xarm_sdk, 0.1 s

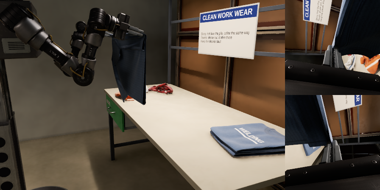R 604 -395 1361, 96 0 -28, 28 0 96, 4. L 599 257 1361, 96 0 -28, -28 0 -96, 4. Base. Camera 226 -1445 1340, 33 91 -24, 94 -35 -1
right.set_servo_cartesian([603.7, -394.6, 1360.7, 106.3, -0.1, 90.3])
right.set_gripper_position(28)
left.set_servo_cartesian([598.7, 257.2, 1360.8, -106.5, 0.0, -89.7])
left.set_gripper_position(32)
base.move(0.0, 0.0, 0.0)

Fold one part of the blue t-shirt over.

right.set_servo_cartesian([606.4, -394.5, 1330.2, 108.4, 0.0, 90.3])
right.set_gripper_position(15)
left.set_servo_cartesian([601.2, 259.4, 1329.7, -108.2, -0.1, -89.5])
left.set_gripper_position(14)
base.move(-0.1, 0.0, 0.0)
